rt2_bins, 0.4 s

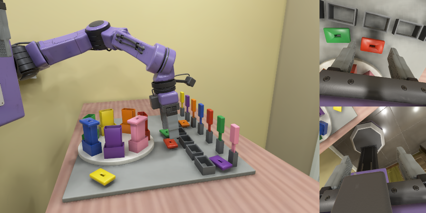R 335 -130 1177, 0 0 -100, 0 -100 0, 94. L 594 188 940, 13 5 -99, 37 -93 0, 66. Base. Camera 646 -385 1174, -14 95 -27, 99 14 -1

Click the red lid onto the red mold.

0 128 128 128 128 128 128 0 128 128 99 128 128 128 76 128 128 128
